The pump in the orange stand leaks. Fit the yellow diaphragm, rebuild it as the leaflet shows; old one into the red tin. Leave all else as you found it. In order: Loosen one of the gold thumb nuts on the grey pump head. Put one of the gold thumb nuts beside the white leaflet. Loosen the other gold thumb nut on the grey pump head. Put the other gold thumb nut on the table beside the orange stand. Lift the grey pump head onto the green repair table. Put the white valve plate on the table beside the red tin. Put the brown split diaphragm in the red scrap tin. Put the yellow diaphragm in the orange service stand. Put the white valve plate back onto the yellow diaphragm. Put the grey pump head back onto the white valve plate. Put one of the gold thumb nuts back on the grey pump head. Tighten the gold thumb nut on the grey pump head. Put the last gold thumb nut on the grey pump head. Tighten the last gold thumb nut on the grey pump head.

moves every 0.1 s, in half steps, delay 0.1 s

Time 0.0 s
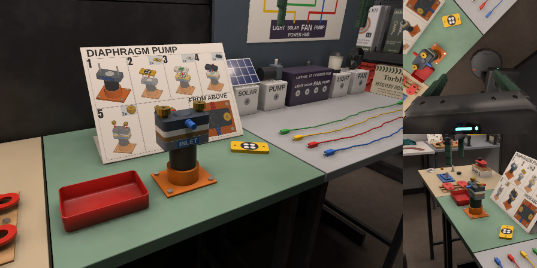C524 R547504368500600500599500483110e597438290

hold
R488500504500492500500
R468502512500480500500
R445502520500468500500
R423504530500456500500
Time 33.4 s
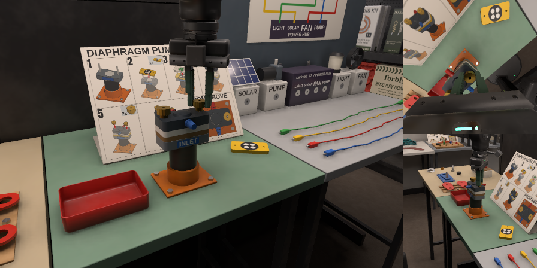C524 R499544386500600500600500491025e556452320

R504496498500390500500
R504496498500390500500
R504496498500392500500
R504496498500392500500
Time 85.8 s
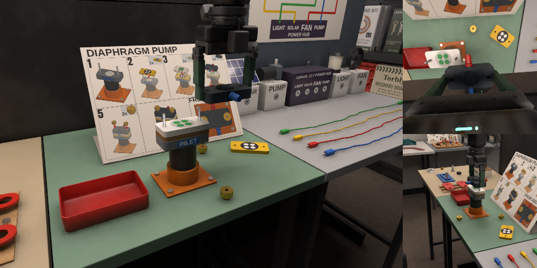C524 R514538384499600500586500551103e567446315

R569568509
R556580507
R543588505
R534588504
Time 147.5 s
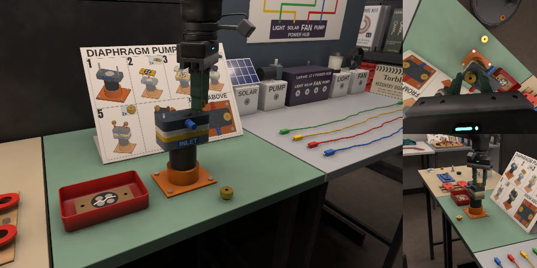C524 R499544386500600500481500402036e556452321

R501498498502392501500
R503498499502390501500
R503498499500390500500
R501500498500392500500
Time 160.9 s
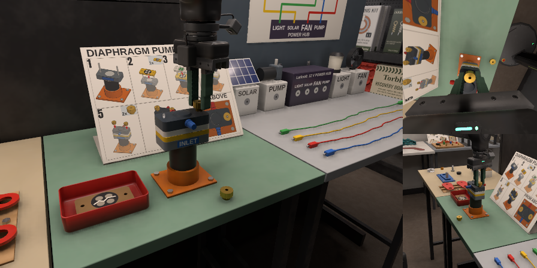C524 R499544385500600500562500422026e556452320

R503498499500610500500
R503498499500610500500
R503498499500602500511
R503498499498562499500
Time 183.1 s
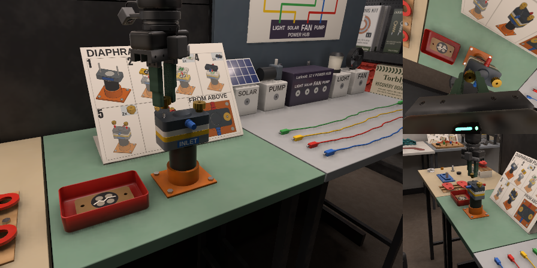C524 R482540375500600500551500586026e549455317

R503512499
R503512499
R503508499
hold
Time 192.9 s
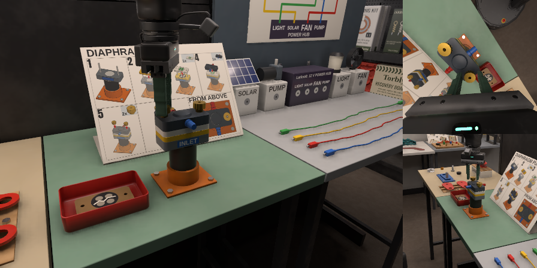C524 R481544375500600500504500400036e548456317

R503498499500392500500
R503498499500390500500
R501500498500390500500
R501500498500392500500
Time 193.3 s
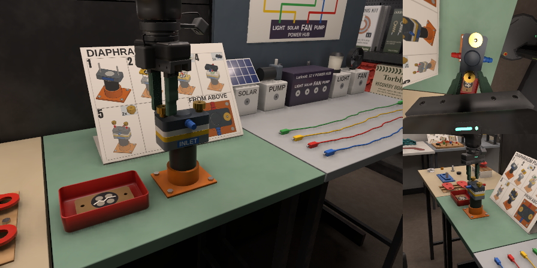C524 R481544375500600500577500436036e548456317

R503498499500392500500
R503498499500390500500
R503498499500390500500
R502498501500392500500
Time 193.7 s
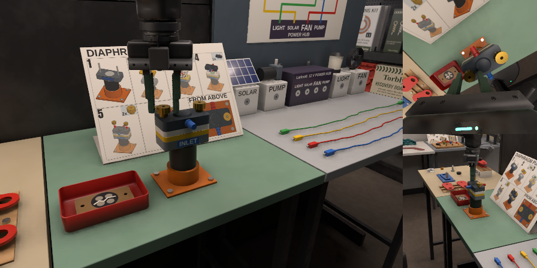C524 R481544375500600500599500513036e548455317

R502498501500392500500
R501500498500390500500
R501500498500390500500
R503498499500392500500
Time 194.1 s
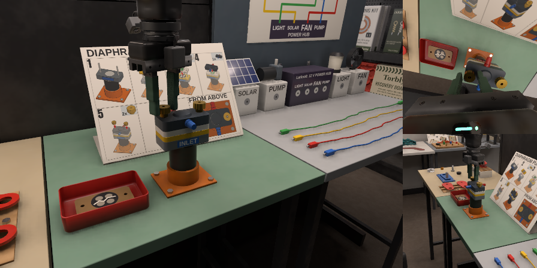C524 R481544375500600500557500582036e548455317

R503498499500392500500
R503498499500392500500
R501500498500390500500
R501500498502390501500
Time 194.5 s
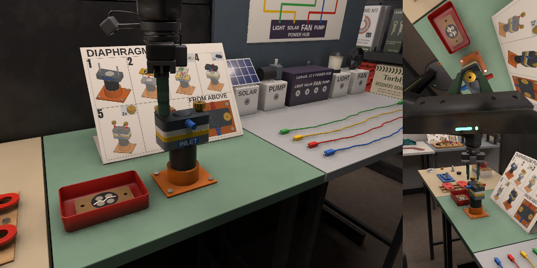C524 R481544375500600500477500597036e548456317

R501498498502392501500
R503498499500392500500
R502498501500390500500
R502498501500390500500
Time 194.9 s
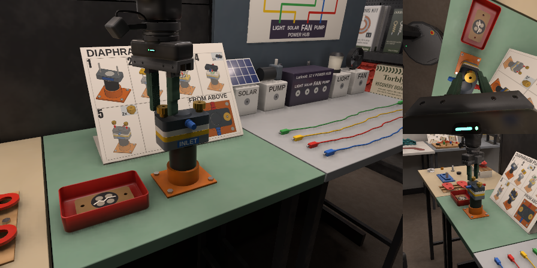C524 R481544375500600500413500549036e548455317

R503498499500392500500
R503500499500392500500
R501500498502392501500
R501498498502398501500
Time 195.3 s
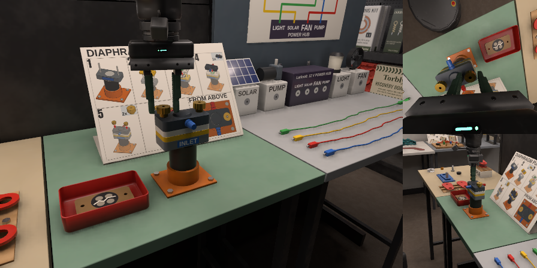C524 R481544375500600500409500458036e548456317

R503498499500436500500
hold
hold
R501498498500500500464
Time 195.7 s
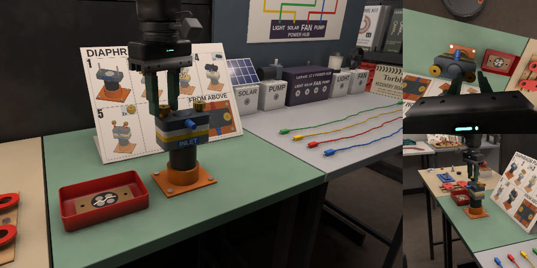C524 R481544375500600500432500427036e548456317

hold
hold
hold
hold
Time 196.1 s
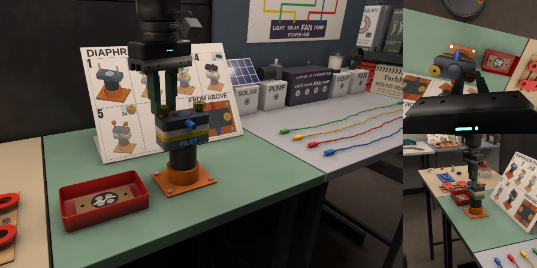C524 R481544375500600500432500427026e548456317

hold
R503500499500546500500
R503500499500594500500
R503500499500608500500
R503500499500608500500
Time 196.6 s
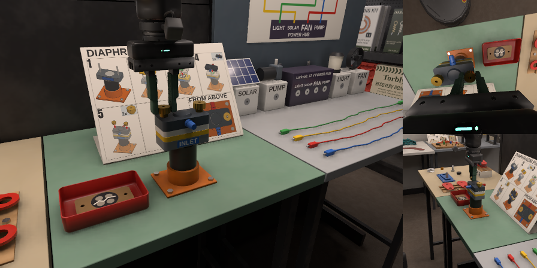C524 R481544375500600500407500464026e548456317

R503500499500610500500
R503500499500610500500
R503500499500608500500
R503500499500608500500
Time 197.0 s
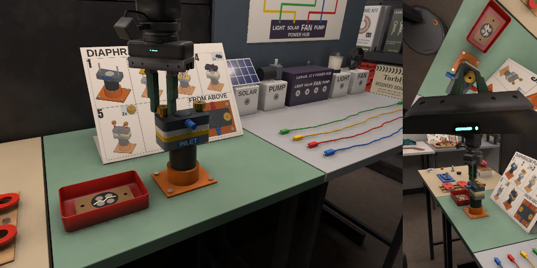C524 R481544375500600500411500545026e548456317

R503500499500610500500
R503500499500610500500
R503500499500608500500
R504500498500608500500
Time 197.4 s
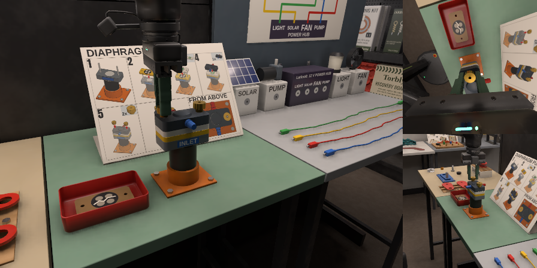C524 R481544375500600500473500596026e548456317

R504500498500610500500
R504500498500610500500
R504500498500608500500
R504500498500608500500
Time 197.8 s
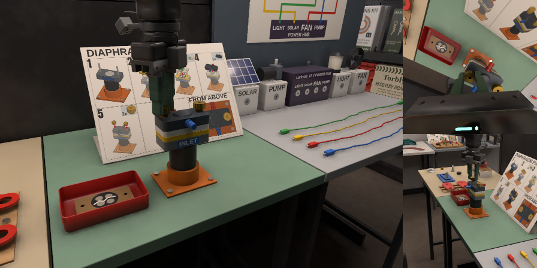C524 R481544375500600500553500585026e548456317

R504500498500610500500
R504500498500610500500
R504500498500608500500
R504500498500608500500
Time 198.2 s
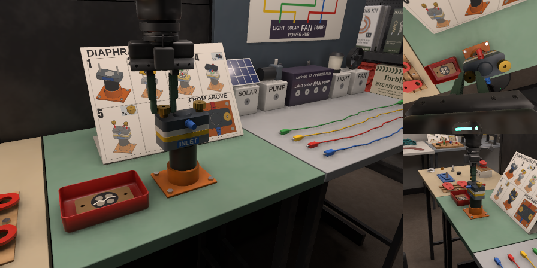C524 R481544375500600500598500517026e548456317

R504500498500610500500
R504500498500610500500
R502500497500608500500
R502500497500608500500
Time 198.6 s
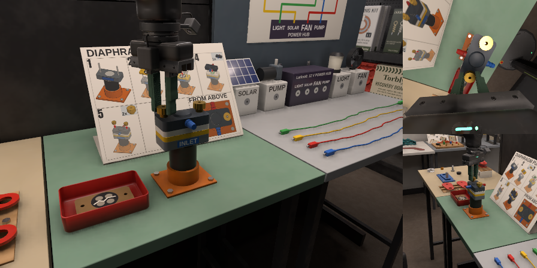C524 R481544375500600500579500439026e548456317

R502500497500610500500
R501500498500610500500
R501500498500608500500
R503500499500602500510
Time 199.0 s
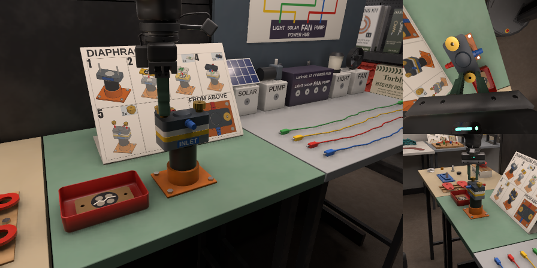C524 R481544375500600500508500400026e548456317

R503498499500564500500
hold
hold
hold
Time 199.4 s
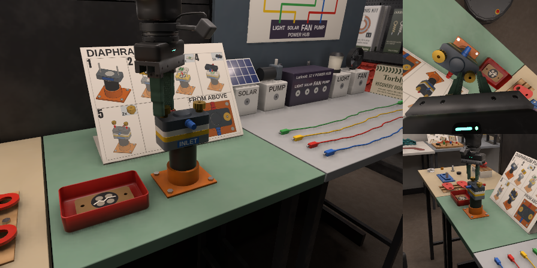C524 R481544375500600500470500405036e548456317

R501500498
R501500498500492500500
R501498498500454500500
R503498499499414502500
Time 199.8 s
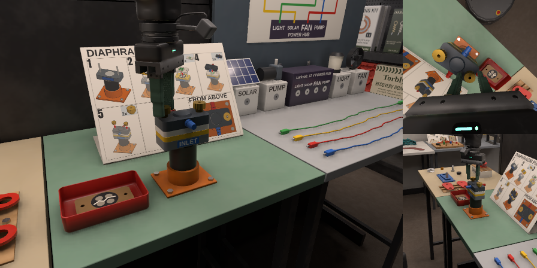C524 R481544375500600500477500403036e548456317

R503498499499394502500
R503498499502390501500
R501498498502392501500
R501500498500392500500
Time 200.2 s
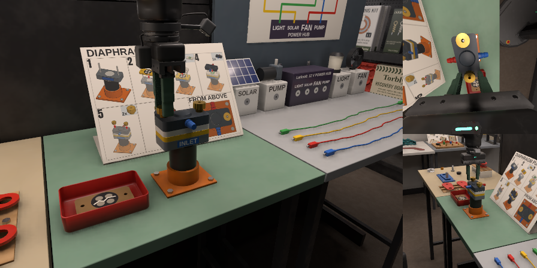C524 R481544375499600500553501415036e548455317

R502500501500390500500
R502498501500390500500
R503498499500392500500
R501500498500392500500
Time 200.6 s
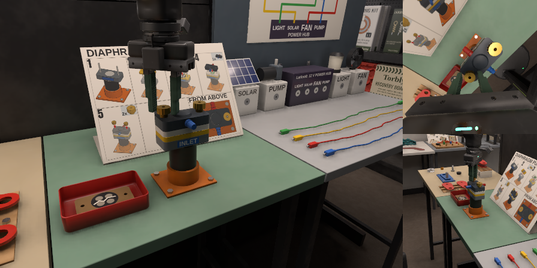C524 R481544375500600500598500482036e548456317

R501500498500392500500
R503498499500390500500
R503498499500390500500
R503498499502392501500
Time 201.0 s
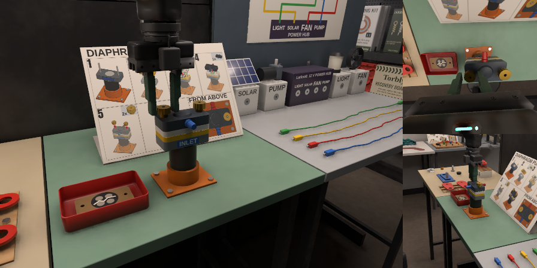C524 R481544375500600500579500561036e548456318

R501500498502392501500
R501498498500390500500
R503498499500390500500
R503498499500392500500
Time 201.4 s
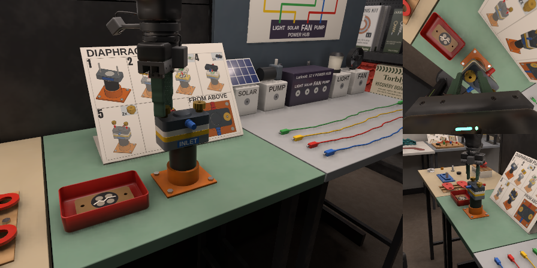C524 R481544375500600500508500600036e548456317

R503498499502392501500
R502500501502392501500
R503500499501390498500
R501500498501390498500
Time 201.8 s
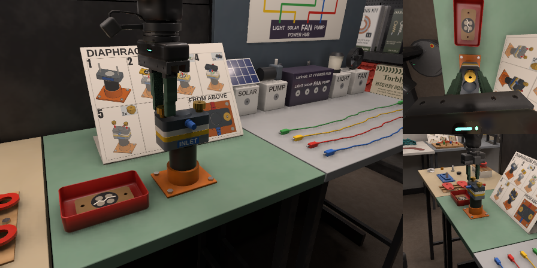C524 R481544375500600500432500573036e548455317

R501498498500392500500
R503498499499392502500
R503498499500390500500
R503498499502390501500
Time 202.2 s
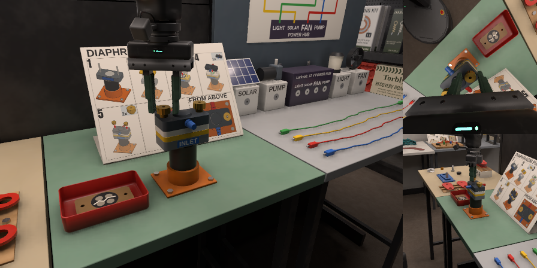C524 R481544375500600500400500499036e548456317

R501500498500392500500
R503498499500400500500
R500498500500438500500
R503498499500478500500
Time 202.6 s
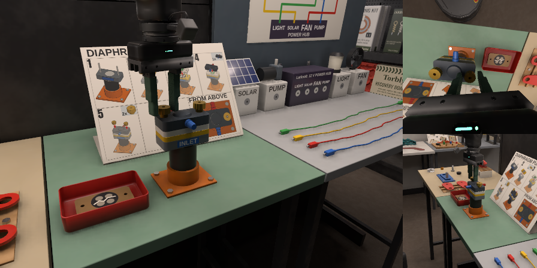C524 R481544375500600500429500430036e548456317

R503500499
R503500499499500502464
hold
hold
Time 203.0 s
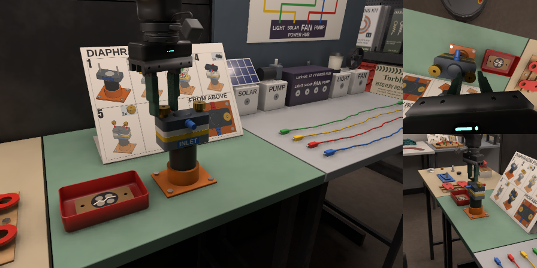C524 R481544375500600500432499427036e548456317

hold
hold
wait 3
R502498501500546500500
R502498501500594500500
